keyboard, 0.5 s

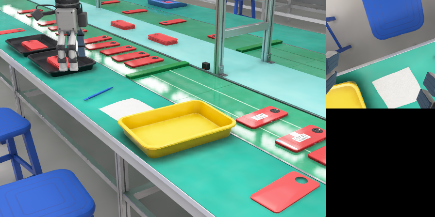R -257 361 1128, 0 100 0, -2 0 100, 120. Camera 1303, -1 41 91, 100 1 0

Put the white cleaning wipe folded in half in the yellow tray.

> d33 f40 w26 q18
